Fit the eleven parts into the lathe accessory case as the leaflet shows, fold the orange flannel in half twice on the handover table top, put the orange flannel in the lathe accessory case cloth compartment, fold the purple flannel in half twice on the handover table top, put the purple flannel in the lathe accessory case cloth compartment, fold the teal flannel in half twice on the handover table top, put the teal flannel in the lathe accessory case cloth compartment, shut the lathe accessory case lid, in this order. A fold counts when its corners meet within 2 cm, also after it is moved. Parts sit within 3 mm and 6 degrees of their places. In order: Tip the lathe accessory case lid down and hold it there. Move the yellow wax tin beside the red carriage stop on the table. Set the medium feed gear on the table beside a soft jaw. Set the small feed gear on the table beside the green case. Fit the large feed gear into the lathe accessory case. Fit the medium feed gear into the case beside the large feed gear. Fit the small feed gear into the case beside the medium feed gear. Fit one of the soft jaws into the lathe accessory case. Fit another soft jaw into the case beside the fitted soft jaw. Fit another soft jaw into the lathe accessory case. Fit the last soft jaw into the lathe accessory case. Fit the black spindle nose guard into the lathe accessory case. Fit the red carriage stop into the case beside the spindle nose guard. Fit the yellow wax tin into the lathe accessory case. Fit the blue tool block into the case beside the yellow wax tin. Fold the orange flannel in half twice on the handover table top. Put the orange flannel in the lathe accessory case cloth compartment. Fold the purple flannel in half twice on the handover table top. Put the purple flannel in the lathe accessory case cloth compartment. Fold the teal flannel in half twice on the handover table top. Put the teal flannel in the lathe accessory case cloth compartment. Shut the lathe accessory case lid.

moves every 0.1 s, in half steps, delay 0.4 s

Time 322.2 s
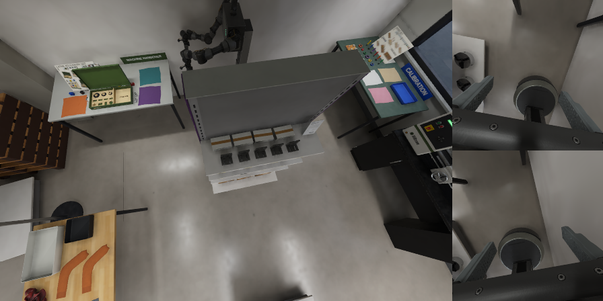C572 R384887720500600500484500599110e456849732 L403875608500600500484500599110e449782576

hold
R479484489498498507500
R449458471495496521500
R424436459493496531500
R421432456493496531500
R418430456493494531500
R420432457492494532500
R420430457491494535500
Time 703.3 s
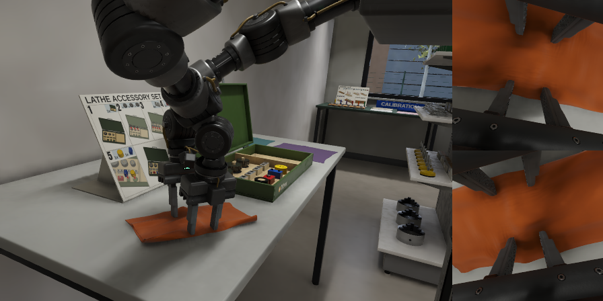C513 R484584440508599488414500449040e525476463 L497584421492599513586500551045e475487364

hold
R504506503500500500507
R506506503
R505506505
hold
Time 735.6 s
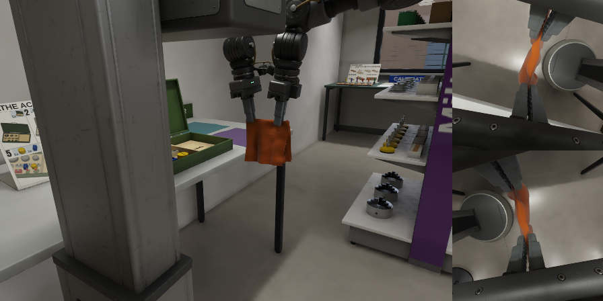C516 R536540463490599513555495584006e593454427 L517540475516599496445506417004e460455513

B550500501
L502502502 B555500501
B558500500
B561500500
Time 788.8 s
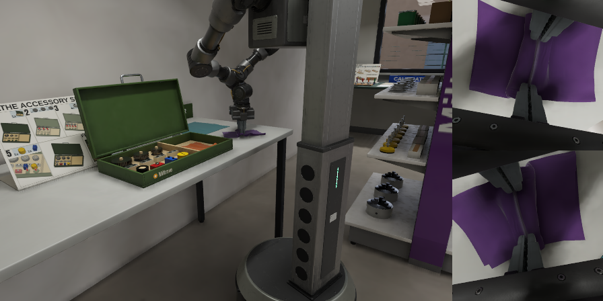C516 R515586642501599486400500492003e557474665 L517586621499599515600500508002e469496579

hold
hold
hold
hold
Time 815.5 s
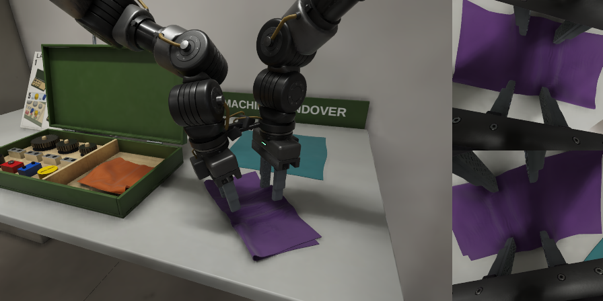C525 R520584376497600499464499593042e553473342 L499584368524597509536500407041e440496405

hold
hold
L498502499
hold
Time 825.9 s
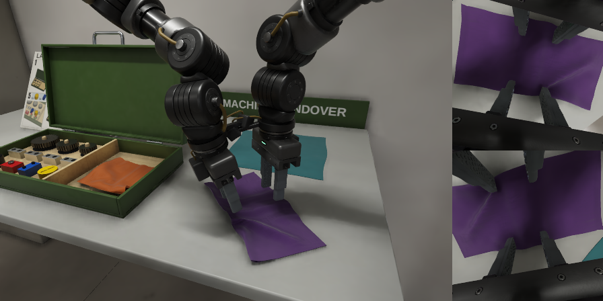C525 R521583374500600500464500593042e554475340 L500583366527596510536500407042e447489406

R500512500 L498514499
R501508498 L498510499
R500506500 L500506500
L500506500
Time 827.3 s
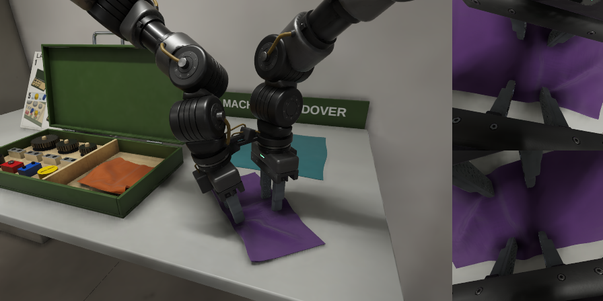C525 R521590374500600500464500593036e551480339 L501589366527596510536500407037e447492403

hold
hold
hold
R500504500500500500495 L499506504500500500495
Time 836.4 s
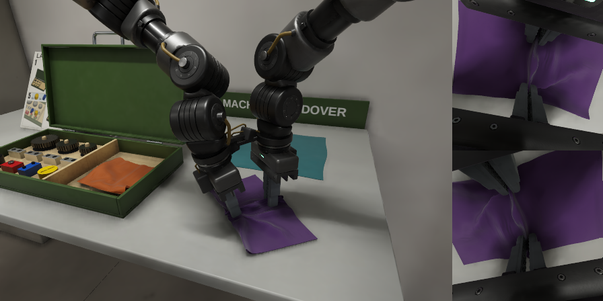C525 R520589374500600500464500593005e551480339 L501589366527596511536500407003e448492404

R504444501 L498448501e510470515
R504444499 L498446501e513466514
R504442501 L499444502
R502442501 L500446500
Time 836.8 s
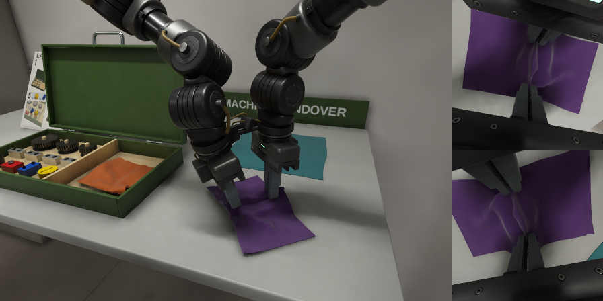C525 R520583374500600500464500593005e554475340 L501583366527596510536500407003e448489406

R502444501500502500500 L498446499499502502500
R504446501500504500500 L497448503500504500500
R503450503500508500500 L498452508502508501500
R503456505500514500500 L498460514502514501500
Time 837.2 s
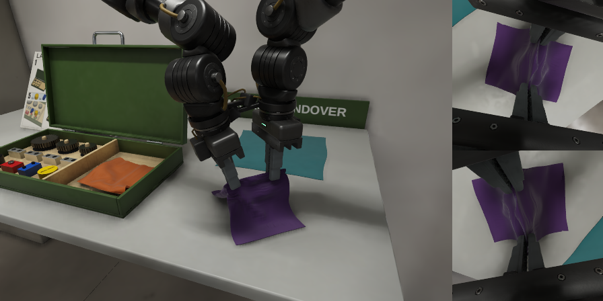C525 R521572374500600500464500593005e558467341 L501572366527596510536500407003e450483408

R505462505502518499500 L497464518501518502500e498460522
R506468508502522499500 L498468522501520502500
R504478507502524501500 L499478525502524501500
R504486509502526501500 L499488527504528501500
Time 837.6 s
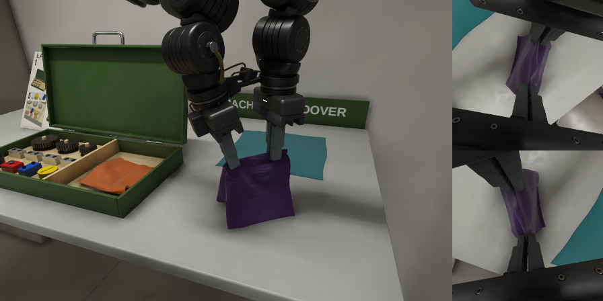C525 R521562374499600500466499594005e561460341 L501562367527596510534500406003e452477411

R504492509504530499500 L498494531504530501500
R503498511504532499500 L497498532504530501500
R501500511504530499500 L499500533502530499500
R501498511502530499500 L499500533504530499500
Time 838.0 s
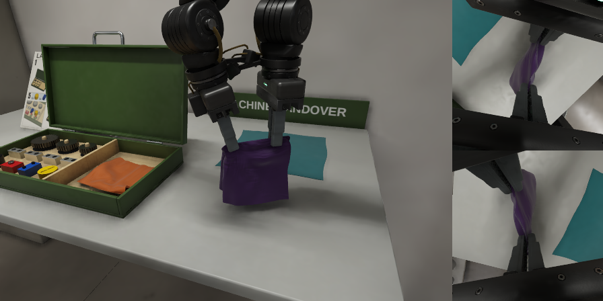C525 R521555376499600502481498598005e563457340 L501555371528596507520502402003e450470416

R500498508502530499500e498502501 L499500533504530499500
R500498508504530499500e498502501 L501498534504530501500
R499500510504530499500e495502503 L501500534502530501500
R497500510502530499500 L503500532502532499500
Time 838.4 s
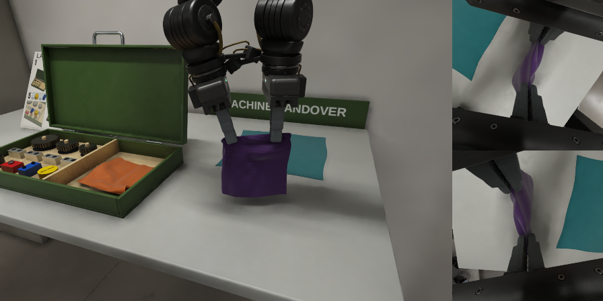C525 R522554378500600505502495600005e564458340 L501554378529596504499504400003e444468421

R497500510502530499500 L503500534504530499500
R497498510504530499500 L503500534504530499500
R497500510504528499500 L502502530504528499500
R496506507502524499500 L502504523502524499500
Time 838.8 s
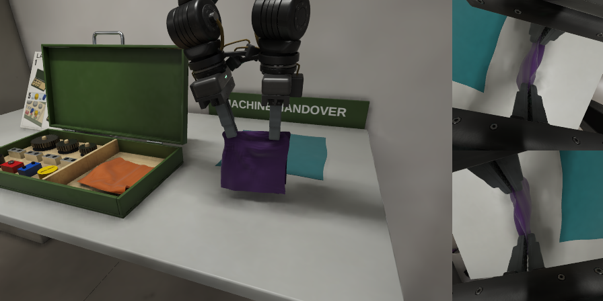C525 R522554380502600507523493597005e563459340 L501554384529596500478507403003e439465424

R495514503501516498500 L500512515502516499500
R495520496501510498500 L498520506502510499500
R496524493 L495526496e501512496
R494524490 L494526492
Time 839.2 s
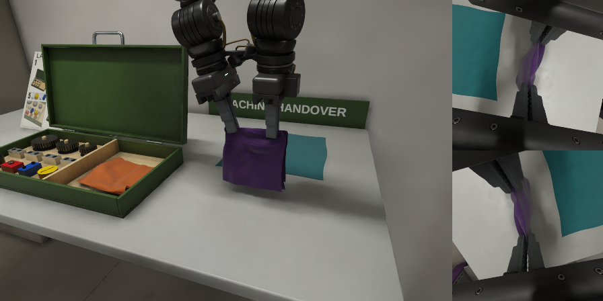C525 R521553382504600509542490590005e561460341 L502554391530595496458509410003e435463426

R492522483 L490520485
R489516478 L487516480
R488510476 L486510477
R486508475502500499500 L486508477
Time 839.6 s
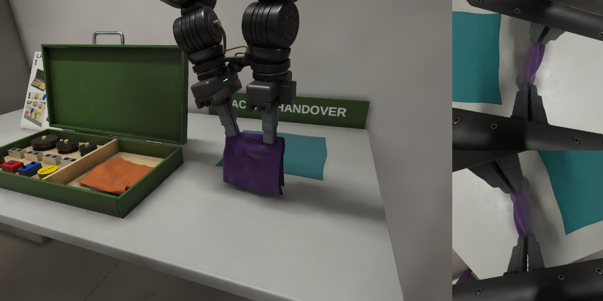C525 R520557382505599509550489586005e559463341 L501557392530595495450511414003e434464426

R486508475 L486506475502500499500
R487508473 L485508473
R486510475502500499500 L484512475502500499500
R486514475 L484514477
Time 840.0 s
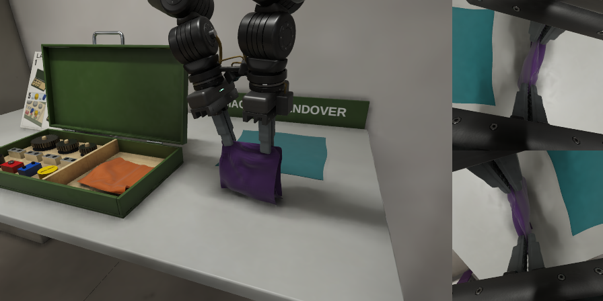C525 R518561378505599509550489586005e559467340 L499561389530595495450511414003e433468426

R486516475502500499500 L486514477502500499500
R486514475502500499500e494510500 L486514475504502499500
R488514476503500497500 L486516475
R488514478 L486514477502500499500e504512493
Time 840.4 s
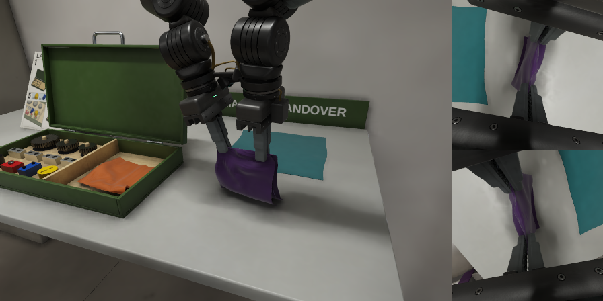C525 R515562373506599511550487586005e559469339 L496563384531595496451513414003e433470425

R492510485 L490508485
hold
R501500498
hold
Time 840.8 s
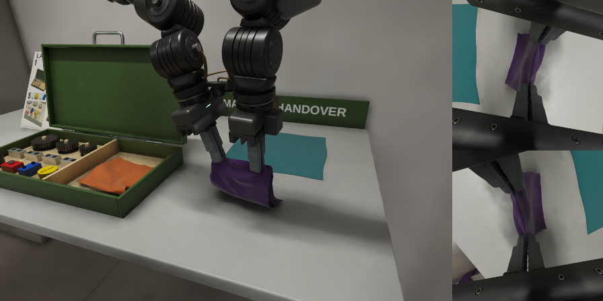C525 R512566368507599513550485586005e558472339 L494566379532595498450515415003e433474423

R501502498 L500502500
R496510491502500499500 L496510493502500499500
R492520483505500497500 L490518485505500497500
R489524480505500497500 L487524480507500498500
R489524480505500497500 L486526482
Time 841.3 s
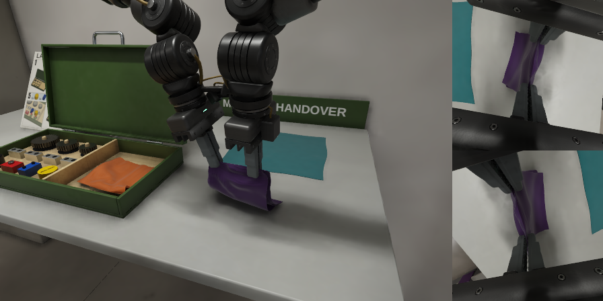C525 R511567366507599513550485586005e558473338 L492567377532595498451515414003e433475423

R489526480505500497500 L486526482505500497500
R489526480505500497500 L488524482505500497500
R489524480505500497500 L486526482505500497500
R489524480505500495500 L488524482505502497500
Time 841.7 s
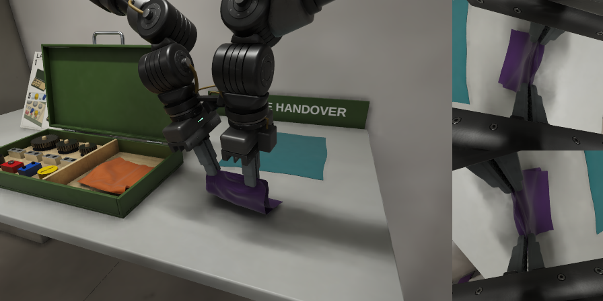C525 R509571363509598516549482585005e557476337 L491571374534594501451519415003e433479421

R489526480 L487526480505502497500
R489526480505500497500 L487526480507500498500
R489524480505500497500 L489524480507500498500e502522484
R489526478505500497500 L489524480505500497500e502520486
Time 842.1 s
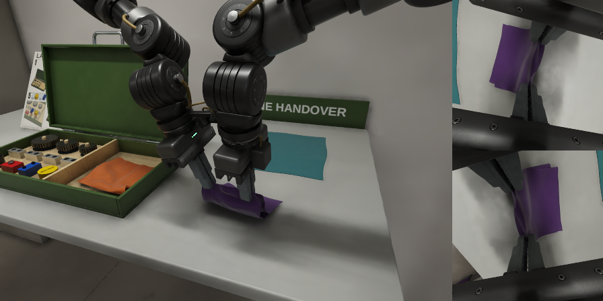C525 R507576360511597520549478584005e555481336 L488576370535593504452522415003e432484418

R491524481505500497500 L488522482505500497500e499518487
R490522483503500497500 L488522482
R491516487503500497500 L491518487502500499500
R494512490 L493514490502500499500
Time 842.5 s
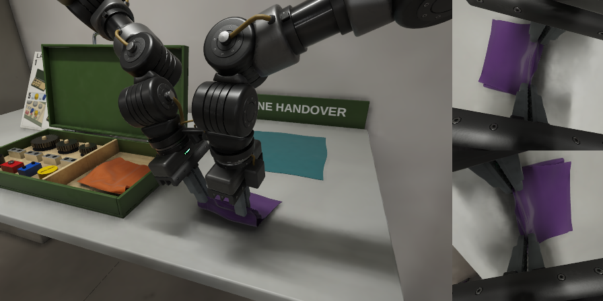C525 R504581356513596523548474584005e553487334 L486581366537593508452526417003e431490415

R496508491 L496508493
R498508493 L496506493
L497504495
R501502498
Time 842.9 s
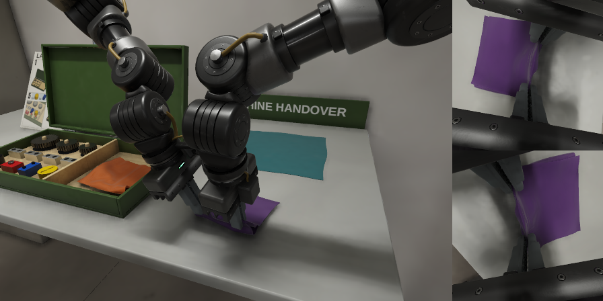C525 R502585352514596525548471583005e550491332 L484586363538592510452529417003e431493413

hold
hold
R497500495e496498505 L497500497
R494500490 L494500492
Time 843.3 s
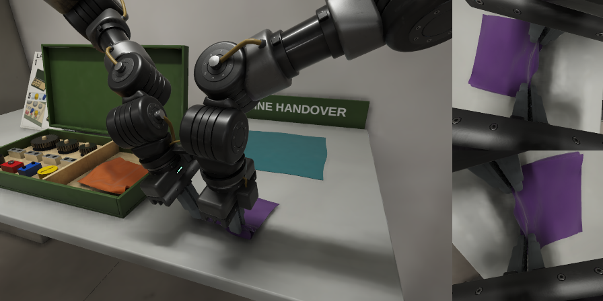C525 R502586351515596526548471583005e549492332 L484587362539592510452530417003e431495412

R493498488 L491500487
R493498488 L491500487502500499500
R493498488502500499500 L493500490
R495500488 L493498490
R495500488 L493498488
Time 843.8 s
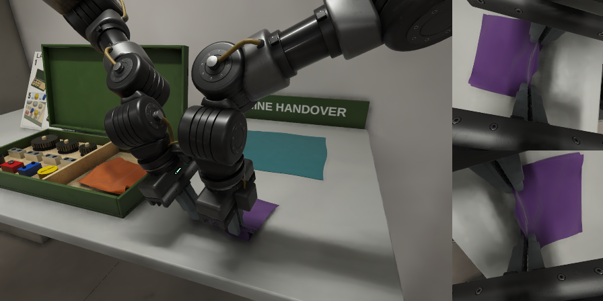C525 R501586350514596526548471583005e549492332 L483587361539592510452529417003e431495411

R495498488 L493500488
hold
hold
hold
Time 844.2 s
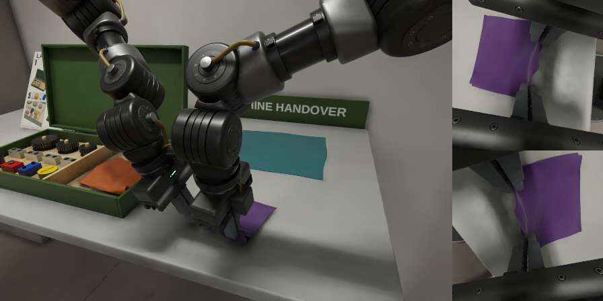C525 R500586348515595527548470583005e548494331 L482586358540591511453531417003e430496410

R499502496498500501505 L497500497498500501510
R496504493493500502515 L495502495495500505517
R494504490491502504500 L494504492492500506500
R494504492490502506500 L496504491492500506500
R494504492492500506500 L494504490491500504500e501496502
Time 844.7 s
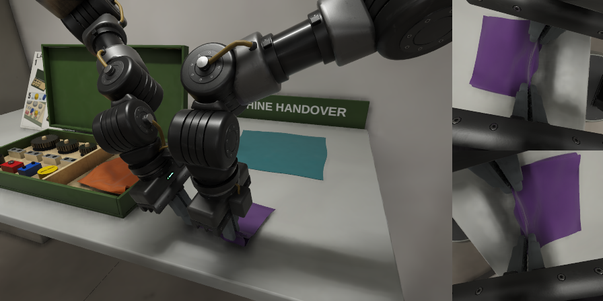C525 R499586346515595527548469583005e547494331 L481586357539591511453530417003e430497410

R494504490492500506500 L494502490490500506500
R495502488490500506500 L494502490490500506500
R495502488490500506500 L495502488490500506500
R494502490490500506500 L493504490490500506500
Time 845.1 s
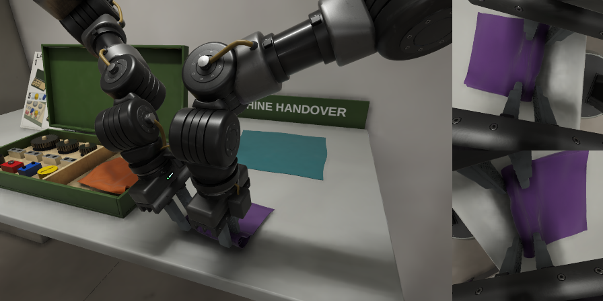C525 R498587345513597521549475584020e548495331 L480587356536593507452525416020e429498410

R493504490490500506500 L494504490490500506500
R493504490493500504500 L494504490493500504500
R494504490493500504500 L494504490493500504500
R494502490493500504500 L494504490493500504500
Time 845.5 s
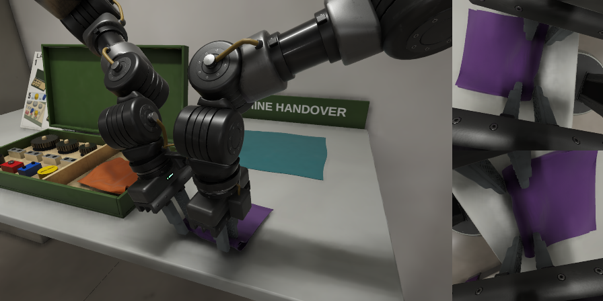C525 R497587343509598515550483585020e549494330 L479588353533594500451517415020e429497410

R496502493495500505500 L494504492495500505500
R495504495495500503500 L496504493495500503500
R497504495495500503500 L497502495496500501500
L499500498498500501500
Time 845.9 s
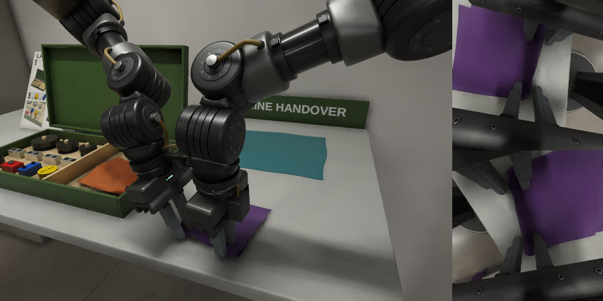C525 R496588341505599509550489586020e550495330 L478588351530595494450510414020e429497410

R500498500499500502503e501492504 L499498498498500501503
R500490500500500500500 L501492498
R501482498500500500503 L500484500
R499478498 L500478500
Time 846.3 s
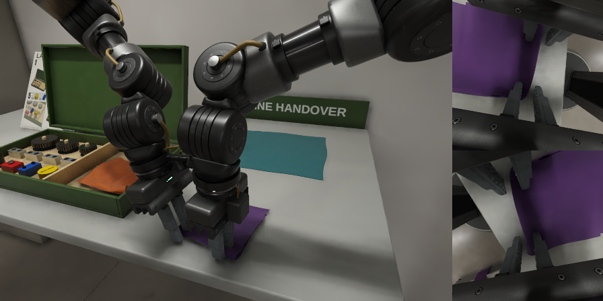C525 R495589339503600505550494586020e550495329 L477589350528596491450506413020e428498410

R500476500500500500507 L499476502500500500507
R499476502 L499476502
R501476502500500500505 L501474502500500500506
R501476502 L502474501
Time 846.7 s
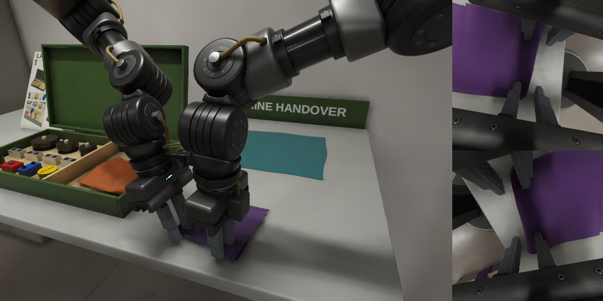C525 R495587339502600505550495586024e550493330 L477587350527596490450505413023e428497410

R501476502500500500507 L501476502502500501506e517482507
R501474502e499478518 L501476502
R501476502e498474522 L501478502
R502486501 L502486501
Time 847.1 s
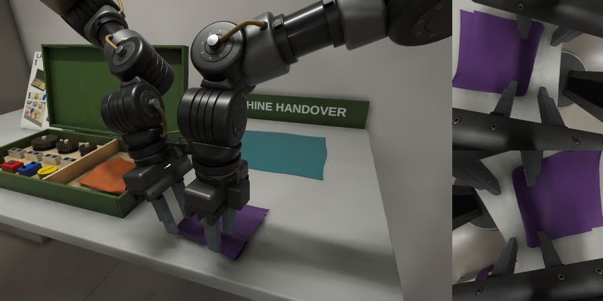C525 R495582339502600505550495586036e551491332 L477582350527596490450505413036e429495412

hold
hold
R496516493495500503500 L496512493493500502500
R490532483490500506500 L492526485490500506500
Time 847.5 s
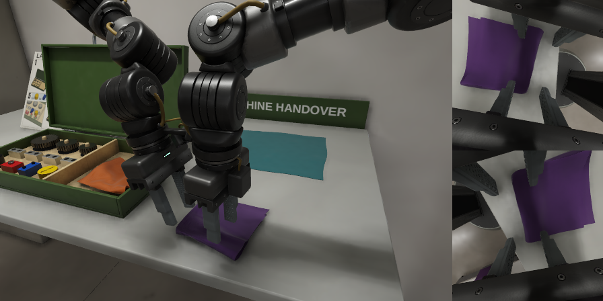C525 R496577340502600505550494586043e551487335 L477577351527596491450506413042e432492414

R488542478 L488538482493502504500
R489542480 L488540482
R493536488 L491534489
R496526493 L495526495
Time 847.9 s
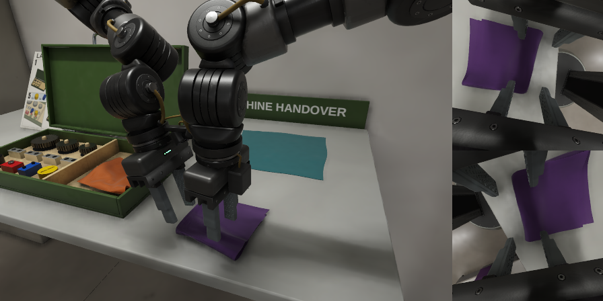C525 R495578339502600504550496586043e551487335 L477577350527596489450504413042e432492414

R499516498 L501516498
R500510500 L500512500
hold
R499502502 L500502500
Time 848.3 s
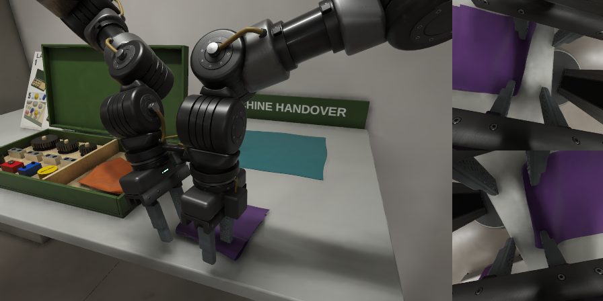C525 R493586336500600500550500586043e550493331 L475585347525596486450500414042e429497411

R501500504 L502500501
R503500505 L503500503
R504500507 L503500505
R506500508 L503500505
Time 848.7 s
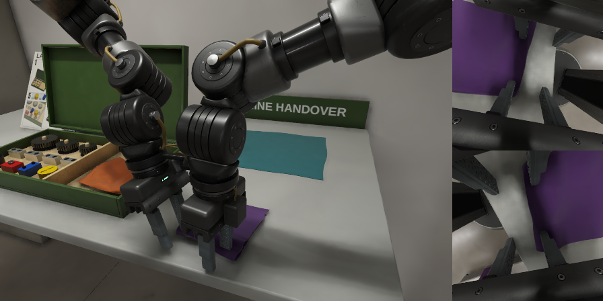C525 R493588335500600500550500586043e550494330 L475588347525596486450500414042e428498410

R506500508 L503500505
R504500507 L503498505
R504500507 L503498505
R504498507 L503500505
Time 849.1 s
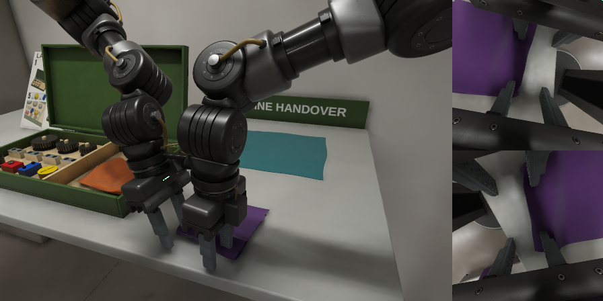C525 R493588336500600501550500586043e550494330 L475588347525596486450500414042e428498410

hold
R501500502
hold
hold
